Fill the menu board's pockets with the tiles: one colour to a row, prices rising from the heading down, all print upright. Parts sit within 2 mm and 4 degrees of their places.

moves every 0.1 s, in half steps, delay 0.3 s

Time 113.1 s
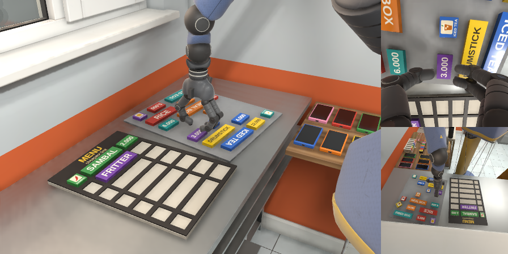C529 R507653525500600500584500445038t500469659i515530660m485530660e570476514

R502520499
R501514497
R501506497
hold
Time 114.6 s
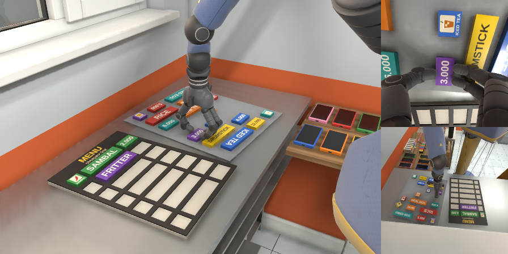C529 R507660526501600500584500445032t500472660i515527661m485527661e566480515

R499478496
R492474496501498502500i500495498m500495498e508500499
R480476490
R465478484
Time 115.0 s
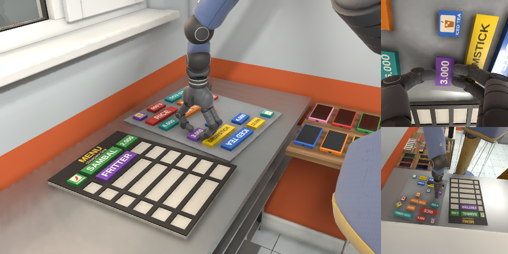C529 R507660526501600500584500445032t500472658i515527660m485526660e566480515

R446480476499498503500
R426484465499496503500
R408488456501494502500e459540511
R391492449501492504500e449552512
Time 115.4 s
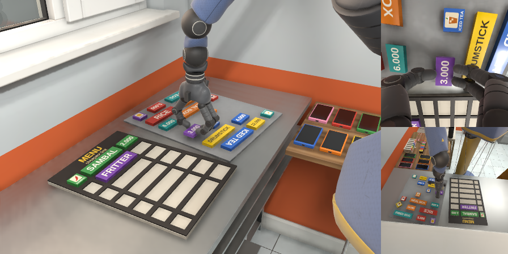C529 R503655524500600500584501446032t500472659i515526660m485526660e568479515

R389492450501492504500e447556511
R399496453501494504500
R413498459501496504500
R430500466501496502500
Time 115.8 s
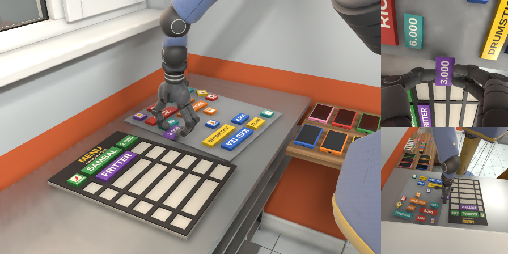C529 R484653516497600500586502449032t500472659i515526660m485526660e561485516

R450498476499496503500
R470498485
R487498492
hold
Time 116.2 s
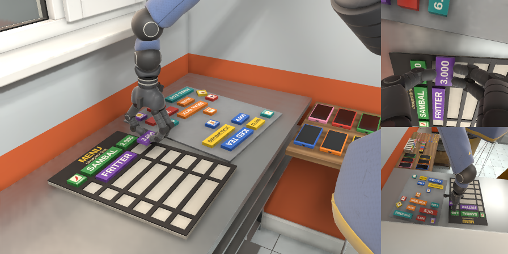C529 R465653507496600500588504453032t500472659i515526660m485526660e551494517

hold
R502496499
hold
hold
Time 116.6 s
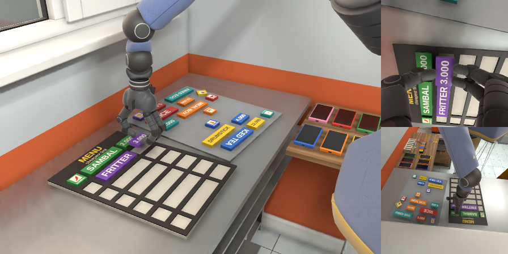C529 R461654505495600500588504454032t500472659i515526660m485526660e549496518

hold
R504496499
hold
R504496499
R504496499
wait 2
R502506499
R502516499
R504520499
R504516499
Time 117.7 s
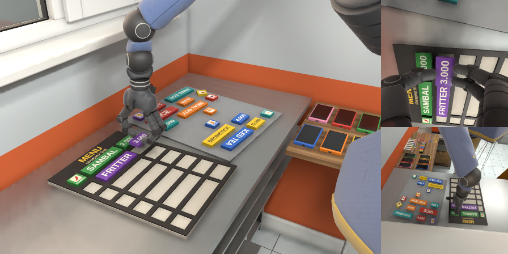C529 R461653505495600500588504454032t500472659i515526660m485526660e549496518

R503510497
R503506497
R504502499
R504500501501500497500
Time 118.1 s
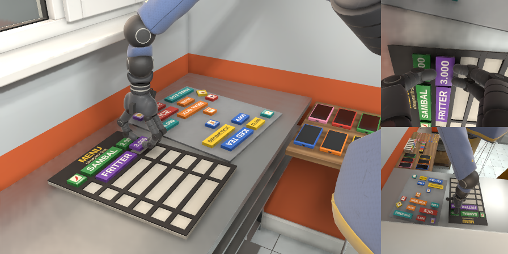C529 R461658506495600499588504454032t500472659i515526660m485526660e547498518

R502502499500500494500
R501504497501500489500
hold
R499498498501500496500
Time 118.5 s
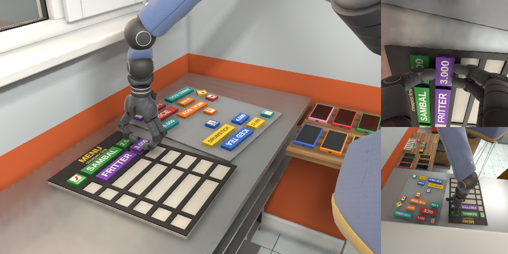C529 R461659506496600500589504454032t500472659i515526660m485526660e546499518

R502498499
hold
Rt500504498i500497499m500496499
Rt500501500i500499500m500499500
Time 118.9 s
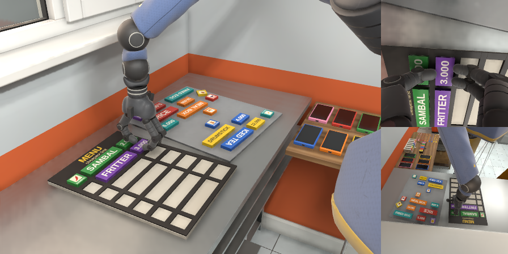C529 R461660505501600500589499454032t500472659i515526660m485526660e543501517

R502496499t500499500i500501500m500501500
R502490499t500497500i500502500m500502500
R504482499i500503500m500503500
R508472499
